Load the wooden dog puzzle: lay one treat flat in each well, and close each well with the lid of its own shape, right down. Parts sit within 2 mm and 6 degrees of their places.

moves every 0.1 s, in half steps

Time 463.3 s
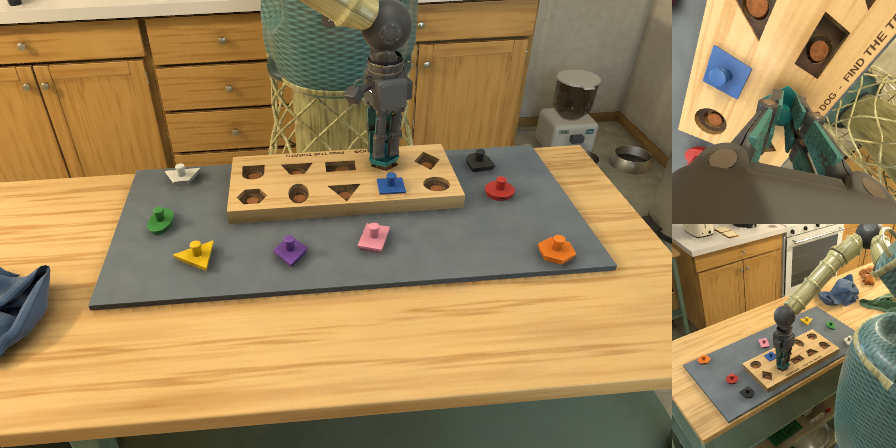C537 R518639497500600500470500595014e416518498

R507506503500512500500
R504508502
R500510500
R500510500
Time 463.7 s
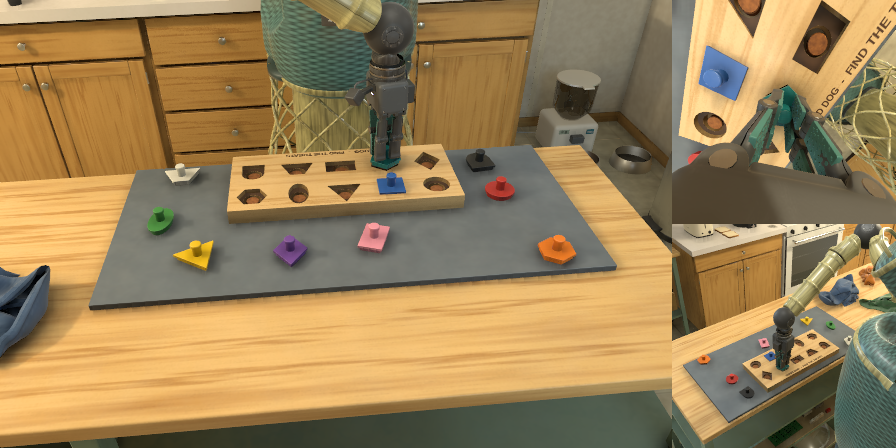C537 R519641498500600500475500597014e418518498

R500508500
R503508501
R503512501e501512495
R503510501
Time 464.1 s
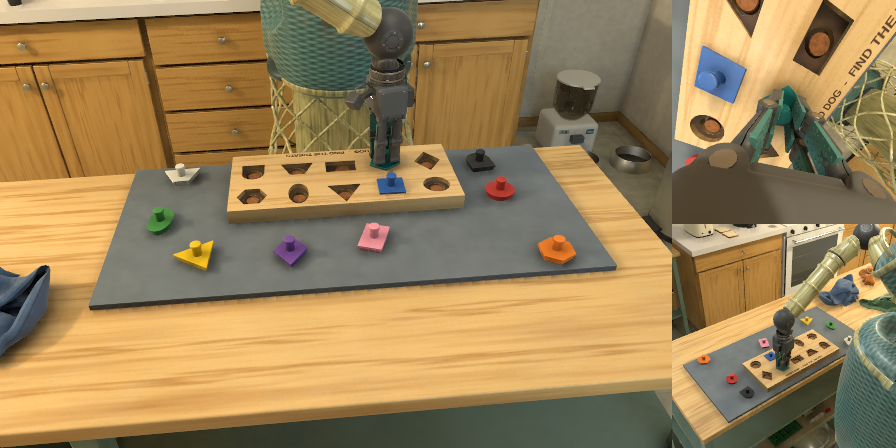C537 R519643498500600500475500597014e418519497

R501506502
R500500500
hold
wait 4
R501500502500500500522
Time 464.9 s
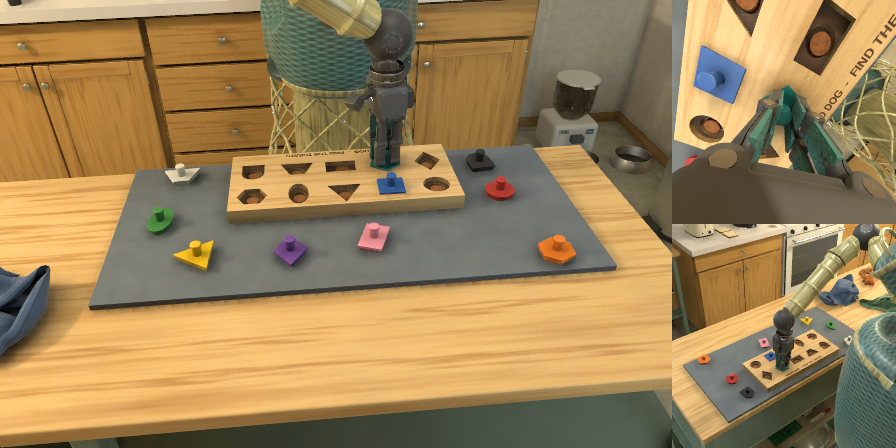C537 R519643498500600500475500597014e418520497

hold
hold
hold
hold
hold
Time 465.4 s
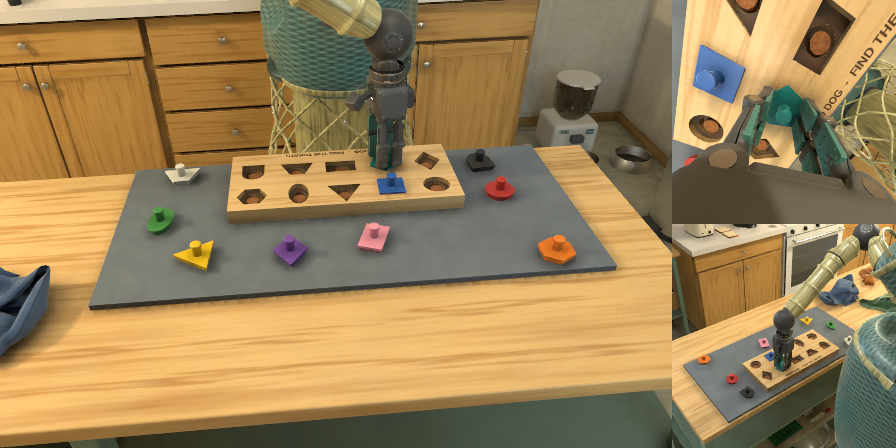C537 R519643498500600500475500597036e418520497

R503482501
R510462501500496500500
R535444507500488500500e517476509
R563440516500480500514e539482502
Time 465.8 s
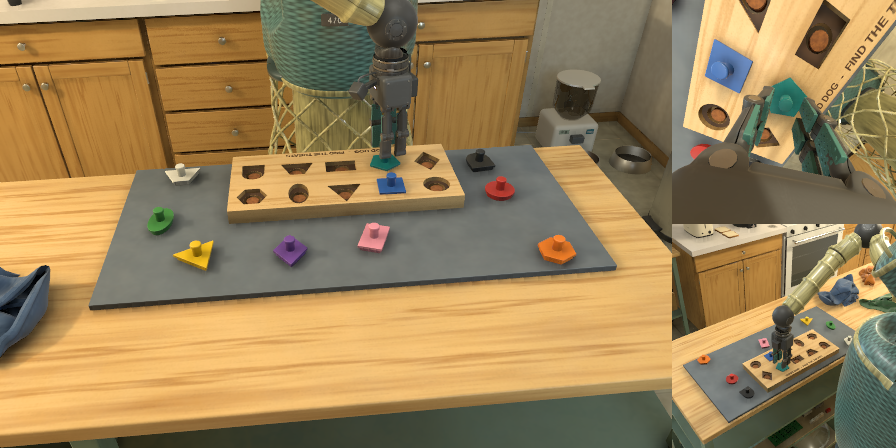C537 R522636498500600500471500596036e419516499

R587454520500476500500e566492493
R598476523500474500500e583502487
R603494524500474500500e596512485
R605506523500474500500e598522485
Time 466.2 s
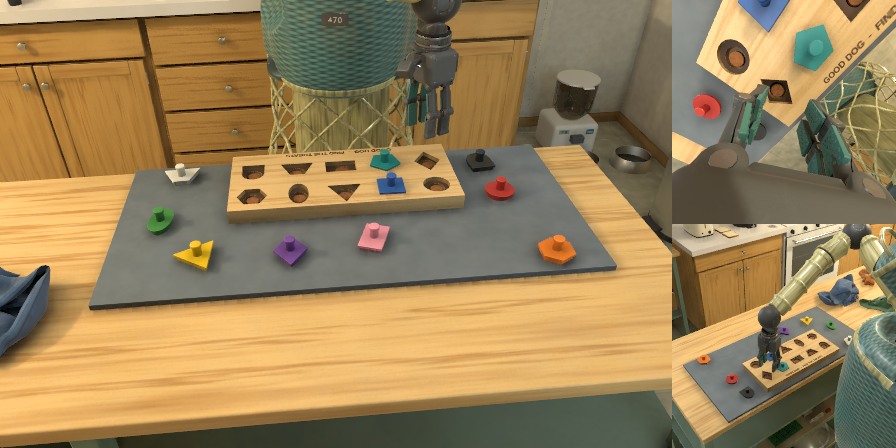C537 R542630503500600500454500589050e436516497

R603516524500476500500e598528485
R600524524499476498500e598532488
R598532523499476498500e594538490
R592538522499476498500e590540495
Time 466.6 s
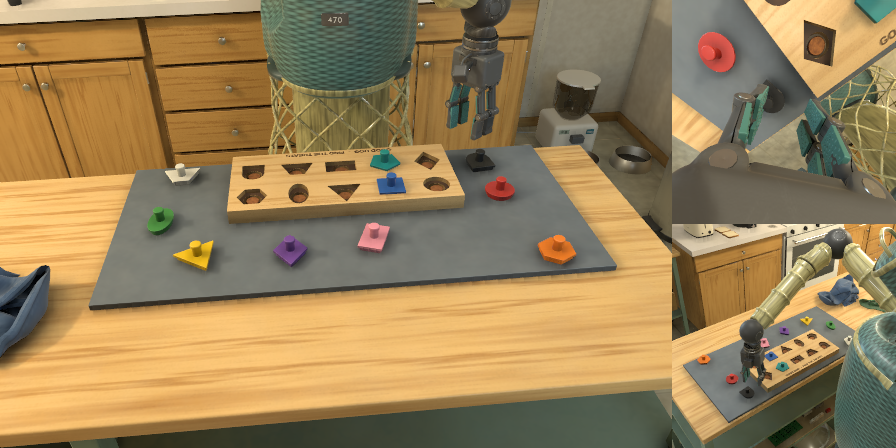C537 R564634508499600500438500579050e457523494

R566538516499482498500e568536497
R537532508499490498500
R513518502
hold
